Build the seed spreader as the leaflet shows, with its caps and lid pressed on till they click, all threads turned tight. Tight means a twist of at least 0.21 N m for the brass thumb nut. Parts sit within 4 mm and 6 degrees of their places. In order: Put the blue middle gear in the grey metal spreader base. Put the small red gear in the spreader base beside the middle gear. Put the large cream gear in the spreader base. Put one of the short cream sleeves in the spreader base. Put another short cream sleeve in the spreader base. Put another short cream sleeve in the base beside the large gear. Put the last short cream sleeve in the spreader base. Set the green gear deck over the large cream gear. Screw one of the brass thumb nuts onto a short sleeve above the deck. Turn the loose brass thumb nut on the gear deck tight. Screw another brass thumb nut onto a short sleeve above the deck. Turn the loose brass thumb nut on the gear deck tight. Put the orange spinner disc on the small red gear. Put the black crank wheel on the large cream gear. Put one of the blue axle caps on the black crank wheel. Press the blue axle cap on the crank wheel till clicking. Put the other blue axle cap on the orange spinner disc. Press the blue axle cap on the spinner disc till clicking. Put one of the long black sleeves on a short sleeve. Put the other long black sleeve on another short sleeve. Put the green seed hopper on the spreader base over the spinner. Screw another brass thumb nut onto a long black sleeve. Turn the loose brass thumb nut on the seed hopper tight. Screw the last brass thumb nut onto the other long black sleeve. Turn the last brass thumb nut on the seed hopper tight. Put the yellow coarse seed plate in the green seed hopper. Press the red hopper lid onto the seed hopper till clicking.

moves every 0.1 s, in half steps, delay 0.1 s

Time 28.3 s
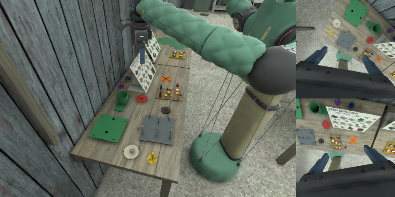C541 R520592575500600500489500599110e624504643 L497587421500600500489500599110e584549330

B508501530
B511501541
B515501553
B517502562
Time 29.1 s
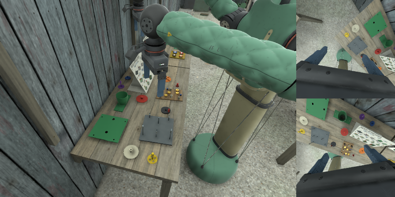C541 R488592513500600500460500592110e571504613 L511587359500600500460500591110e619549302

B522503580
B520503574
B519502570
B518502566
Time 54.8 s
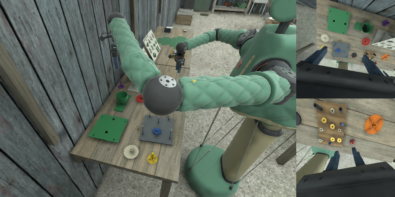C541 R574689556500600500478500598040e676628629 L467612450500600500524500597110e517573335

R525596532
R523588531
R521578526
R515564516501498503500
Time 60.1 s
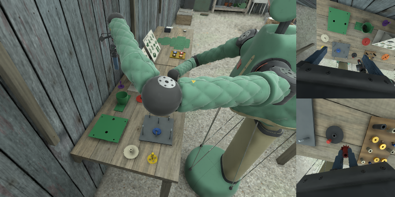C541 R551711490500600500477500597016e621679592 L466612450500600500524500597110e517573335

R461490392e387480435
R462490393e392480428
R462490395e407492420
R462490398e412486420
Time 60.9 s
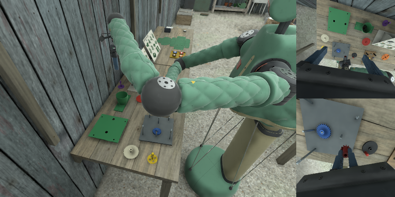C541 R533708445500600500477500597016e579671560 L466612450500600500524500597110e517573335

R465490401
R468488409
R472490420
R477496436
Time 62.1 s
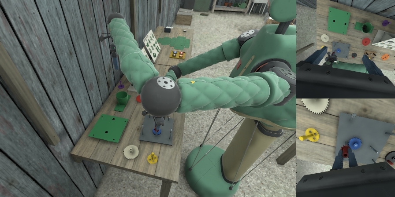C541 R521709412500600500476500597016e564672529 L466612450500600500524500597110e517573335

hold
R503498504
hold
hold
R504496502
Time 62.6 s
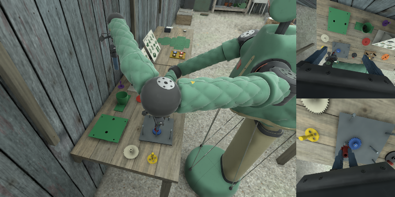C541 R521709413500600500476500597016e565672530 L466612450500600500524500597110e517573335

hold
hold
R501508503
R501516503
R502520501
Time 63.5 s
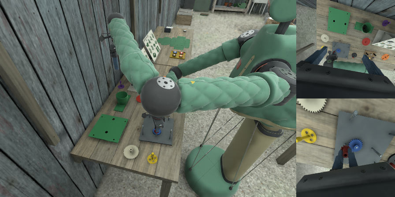C541 R521715413500600500477500597016e566674530 L466612450500600500524500597110e517573335

R504544502
R504546502
R501544503
R502534501
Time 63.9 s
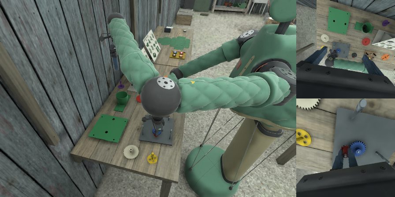C541 R521725413500600500476500597016e569678529 L466612450500600500524500597110e517573335

R502522501
R502508501
hold
hold
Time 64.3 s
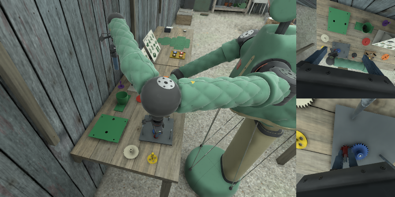C541 R521729413500600500477500597016e570680529 L466612450500600500524500597110e517573335

R502498501502500501514 L505510494500500500460
Re493492497 L508526484500500500460
L509546471500500500460
L509560462500500500460
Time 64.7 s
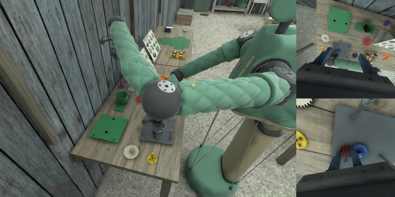C541 R521730413500600500477499597030e570679529 L467616447500600500524500597074e517575333

L512574452500502500471
R504494502 L513582449e514544456
R504480502 L515588445
R504464502 L515588445
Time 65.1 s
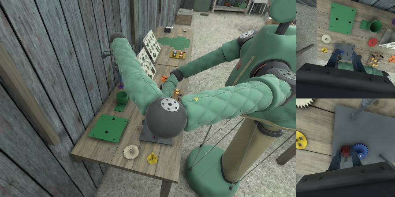C541 R521729413500600501476499597030e569679529 L469633437500600500525500597040e520582323

R501446503 L514586447
R505436504e487472500 L513586449e518544462
R510432516499500497500 L514588447e518542462
R519440534e496480527 L515588445500502500500e522542464
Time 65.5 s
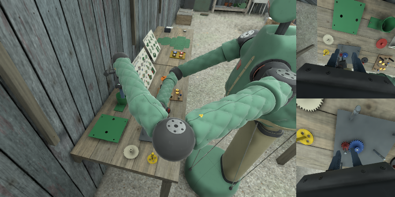C541 R521718413500600500477500597030e567676530 L471652425500600500525500597040e525592312

R534464563501500494500 L515590445e521542466
R549486583503500490500e522500570 L513586446
R553494598503500490500e519464591 L511584445
R554498599503500490500e522458593 L514586447499502502500
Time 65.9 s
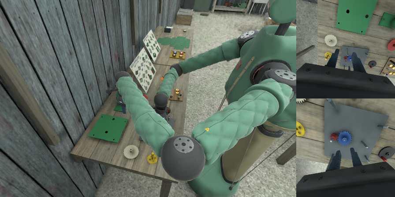C541 R528711427505600501476500597030e569674541 L473671413500600500526500597040e531599303

R555502602503500488500e533482589 L516592443
R556500600503500488500e545494582 L513586444
R556500600503500488500 L512588443
R555500597503500488500e540468583 L513586446
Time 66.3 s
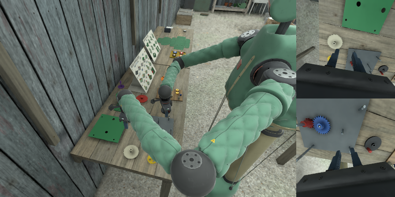C541 R540712448512599503476500597030e577668562 L476691401500600500527500596040e537605295

R556502600503500488500e535450590 L513588444
R553498603503500490500e543454587 L513584446500502500500
R554500599503500488500e556474578 L511574454
R554500599503500488500e563480572 L509562462
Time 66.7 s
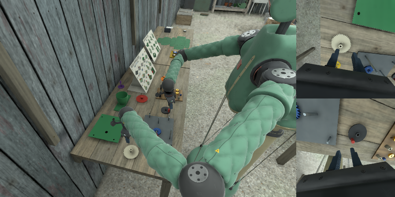C541 R551712469519598505476500597030e587660581 L478710389500600500528500596040e543612289

R556500600503500488500e567478572 L508552473
R554498599503500490500e567474568 L507542486
R555498597503500490500 L503528495
R554500599503500488500 L501516498
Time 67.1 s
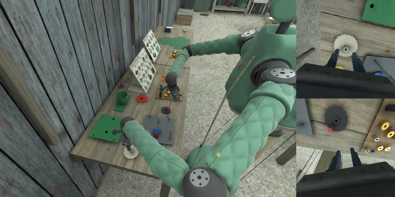C541 R563712490527596507476500597030e602655597 L479721384500600500528500596040e545615288

R548500590503500490500 L502504501
R543498581503500490500
R537498566502500492500
R530498552503500495500
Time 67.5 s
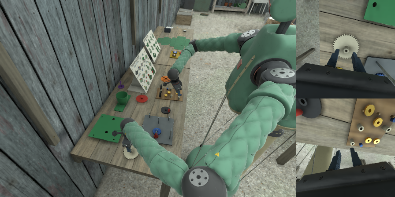C541 R572713508534594508476500597030e618649610 L479723384500600500528500596040e545617288

R522498537502500496500 L502498501
R515498525
hold
R503498504
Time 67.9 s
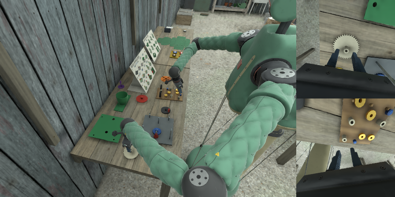C541 R576713515536593509476500597030e626646615 L479723384500600500528500596040e545617288

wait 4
L504494502
L505492503
hold
hold
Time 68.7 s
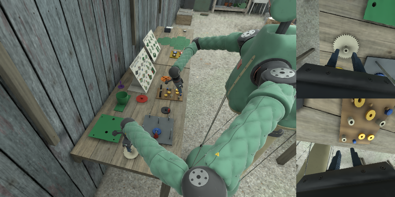C541 R576713516536593509476500597030e626646615 L479723384500600500528500596040e545616288

L502510501
L501526503
L503534504
L501534503
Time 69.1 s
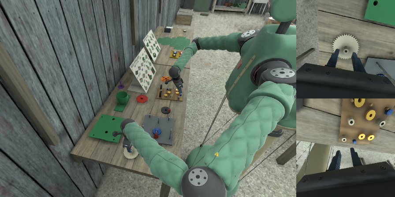C541 R576713516536593509476500597030e626646615 L479725384500600500528500596040e545618289

L502528501
L503522499
L502510501
L502500501
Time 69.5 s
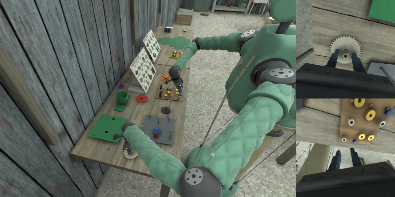C541 R576713515536593509476500597030e626646615 L479732384500600500528500596040e544621290

hold
L502496501500500500460
hold
hold
hold
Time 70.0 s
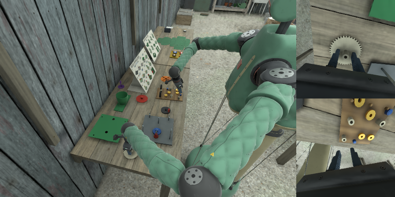C541 R576713516536593509476500597030e626646615 L479733384500600500528500596025e544621291

hold
hold
L502494501
L502480501
L504460502
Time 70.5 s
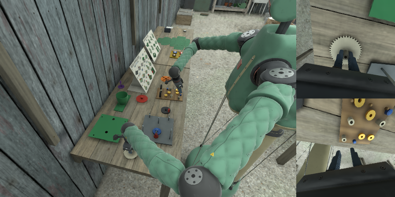C541 R576713515536593509476500597030e626646615 L479732384500600500528500596016e544621291

L508442506
L515428514
L527416531e492474503
L536410546e488472507
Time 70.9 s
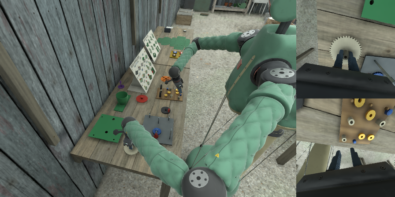C541 R576713515536593509476500597030e626646615 L481720386500600500528500596016e545618288

L543410554500500500500e486476511
L548410558e481476517
L555422566
L560436573
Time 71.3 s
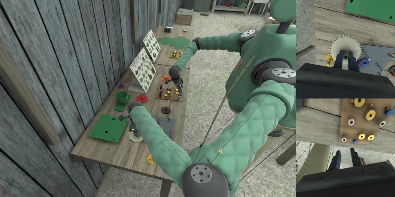C541 R576713516536593509476500597030e626646615 L490702398499600500528500596016e544611288

R502498501 L567456583
L571474587
L573492588e454510560
L572506590e450518572
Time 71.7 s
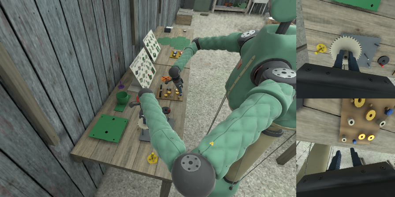C541 R576713516536593509476500597030e626646615 L504694415500600500528500596016e538611295

L571520587e451524574
L569532582
L560536573
L552538563
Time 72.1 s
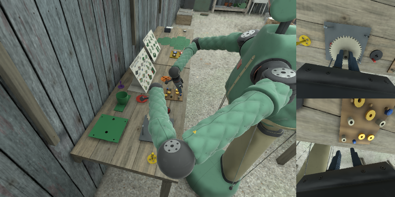C541 R576713516536593509476500597030e626646615 L518700434500600500528500596016e529615309

L542538547
L529532532
L516526517
L508518506
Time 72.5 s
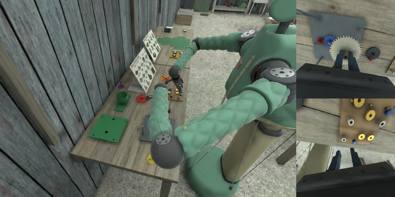C541 R576713516536593509476500597030e626646615 L526708443500600500528500596016e524623320

L503510499e496500509
Le497498507
hold
hold
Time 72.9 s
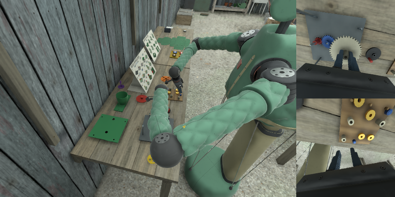C541 R576713516536593509476500597030e626646615 L526710444500600500528500596016e523623321

hold
hold
hold
L502498496
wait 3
L501506498
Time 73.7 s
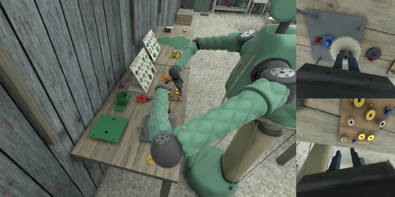C541 R576713516536593509476500597030e626646615 L526710443500600500528500596016e524624321

L501516498
L503520499
L503516499
L501518498
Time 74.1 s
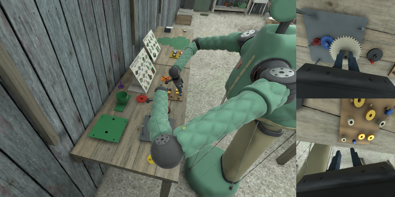C541 R576713516536593509476500597030e626646615 L526714443500600500528500596016e524625321

L501524498
L503536499
L503544499
L501546498e500522513
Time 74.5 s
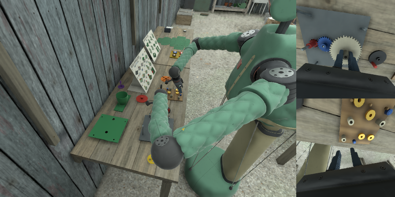C541 R576713516536593509476500597030e626646615 L526720443500600500528500596016e524629322

L501542498e499520515
L501532498e499516511
L503522499
hold
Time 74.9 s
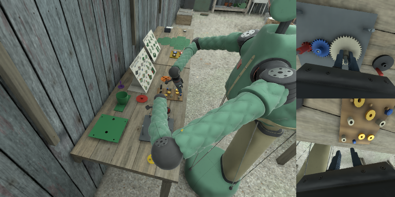C541 R576713516536593509476500597030e626646615 L526729443500600500528500596016e525633324

hold
L501498498
hold
R500498500 L501498498500500500514
R490502502
R477506507
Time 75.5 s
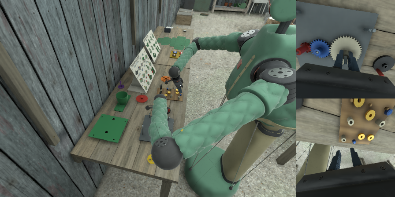C541 R576713516536593509476500597030e626646615 L526730443500600500528500596016e525633324

R461510512e476498491
R450514516
R446518516
R451520514500500500500 L503496499
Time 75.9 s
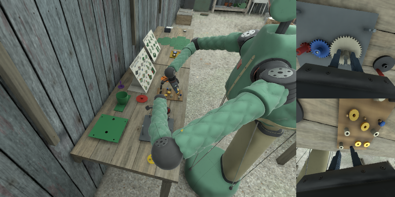C541 R567716519536593509476500597030e623645614 L526730443500600500528500596030e525634324

R464522510 L503482499
R480524506 L503464499
R493520501 L501446498
R500512500 L502436496
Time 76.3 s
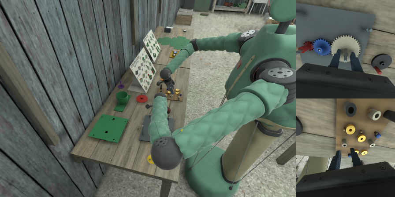C541 R560721521536593509476500597030e620647612 L526725444500600500528500596030e525632324

R503504499 L495430491e495464491
L483432485500498500500e498462486
L459438469500496500500e506462469
L440446454500494500500e513464460
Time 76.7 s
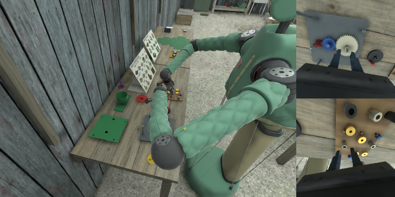C541 R560723521536593509476500597030e620648611 L523711441500600500527500596030e524625320

L429454444500492500500e516466457
L420458440500490500500e518468458
L421470438500490500500e519480465
L416476435500490500500e516480470
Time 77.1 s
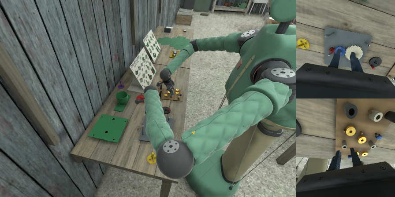C541 R560723521536593509476500597030e620648611 L507702430500600500521500598030e528617310

L414486434500490500500
L417496438500490500500
L413502436499490502500
L416508435499490502500
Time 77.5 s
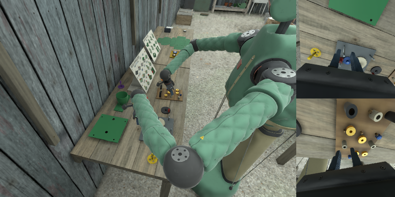C541 R560723521536593509476500597030e620648611 L489700416500600500514499599030e533613302

L414510434499490502500e504504495
L413510436500490500500e500500500
L417510438500492500500e494502508
L415510437499492502500e492508512
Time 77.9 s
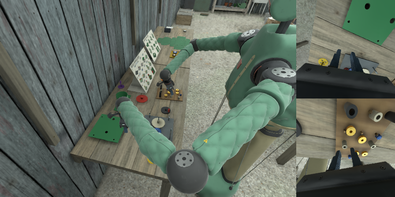C541 R560723521536593509476500597030e620648611 L470703402501600501507499600030e535613299

L417508438499490502500e491508514
L415508437499490502500e485510522
L415510437499490502500e483512525
L417510438500490500500e482514529
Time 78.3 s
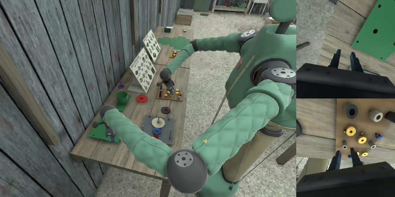C541 R560723521536593509476500597030e620648611 L452706389500600500500500600030e535613299

L425508444500490500500e481512531
L433506450499492502500
L444502460499494502500
L457502469499496502500
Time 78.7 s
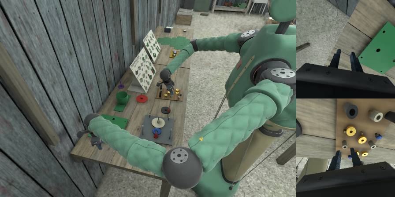C541 R560723521536593509476500597030e620648611 L435708377501600500493500600030e533615303

L473500478499496502500
L483498485
hold
hold
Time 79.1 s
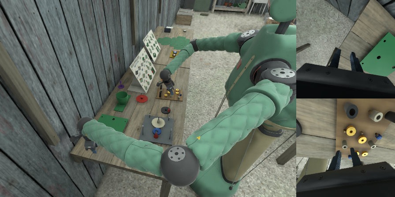C541 R560723521536593509476500597030e620648611 L429709372500600500491500600030e532616305

hold
L502496501
R502500501
R502512501
R502524501
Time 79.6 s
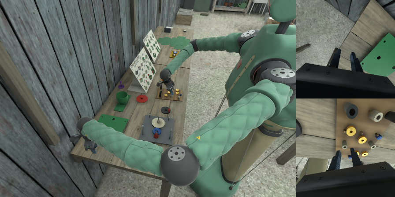C541 R560723521536593509476500597030e620648611 L429709372500600500491500600030e531616305

R502530501
R502532501
R502526501
R502520501
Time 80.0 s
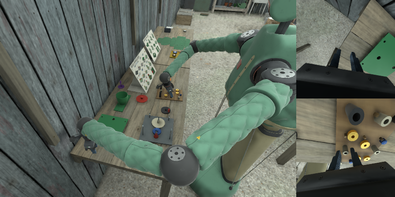C541 R560730521536593509476500597030e620651610 L429709372500600500491500600030e531616305

R502510501
hold
hold
R502498501500500500470
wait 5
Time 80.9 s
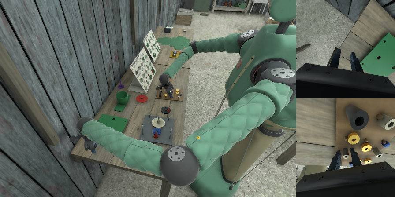C541 R560732521536593509476500597030e620652609 L429709372500600500491500600030e531616305

hold
hold
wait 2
R502494501
R503482499
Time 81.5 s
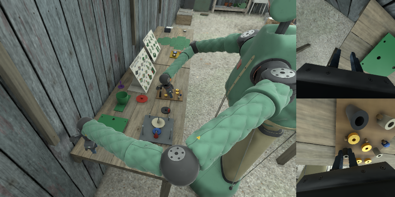C541 R560732521536593509476500597016e620652609 L429709372500600500491500600030e531616305

R500470496
R490458480e469490490
R477452460
R462456435
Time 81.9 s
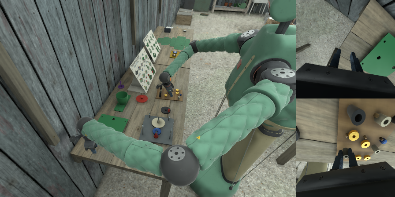C541 R559727519536593509476500597016e618650609 L429709372500600500491500600030e531616305

R453468418499500502500
R448472409
R447472411e413514432
R449470411499500502500
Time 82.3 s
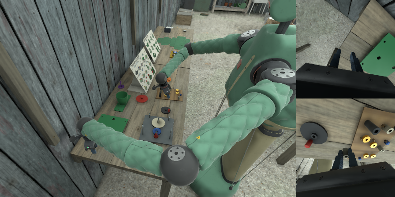C541 R549719503536593509476500597016e604653599 L429709372500600500491500600030e531616305

R450470410e408490429
R450470410499500502500e403472429
R447470411e412478425
R447470411498500504500e423494416
